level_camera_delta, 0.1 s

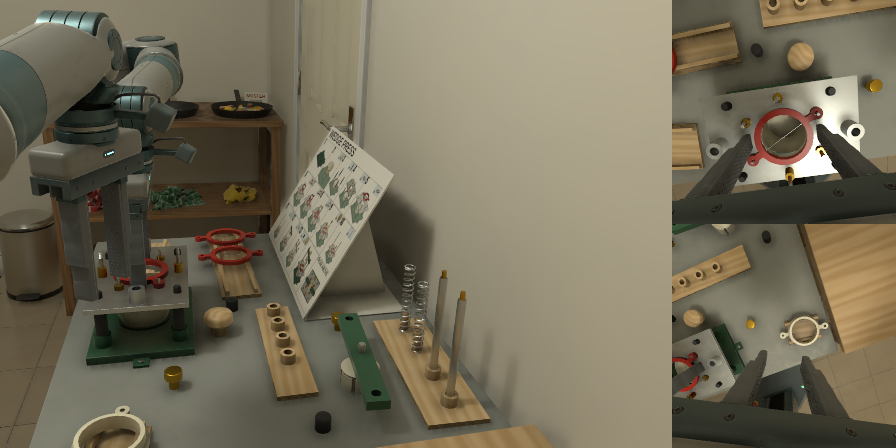R -259 309 622, 0 100 1, -27 1 -96, 52. L -306 417 883, 0 100 0, 25 0 -97, 99. Base. Camera 1326, 1 35 94, 100 -4 0

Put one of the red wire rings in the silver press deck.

R500500500 L501474503500495500500 B500500500
